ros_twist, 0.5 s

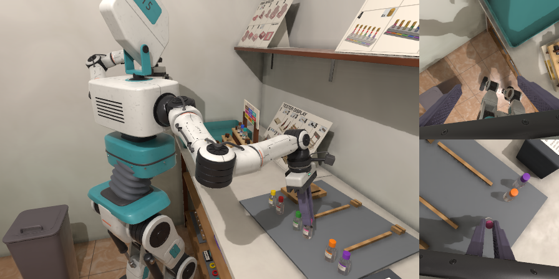R 179 -640 882, 0 -26 -97, -100 -2 0, 17. L 351 266 1116, 0 0 -100, 51 -86 0, 128. Base. Camera -528 -824 1407, 72 59 -36, 63 -78 -1

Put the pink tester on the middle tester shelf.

right_twist: {linear: {x: 0.007, y: 0.016, z: 0.196}, angular: {x: 0.00, y: -0.01, z: 0.02}}
right_gripper: {position: 0.000}
left_twist: {linear: {x: 0.000, y: 0.000, z: 0.000}, angular: {x: 0.00, y: 0.00, z: 0.00}}
left_gripper: {position: 0.128}
cmd_vel: {linear: {x: 0.000, y: 0.000}, angular: {z: 0.000}}
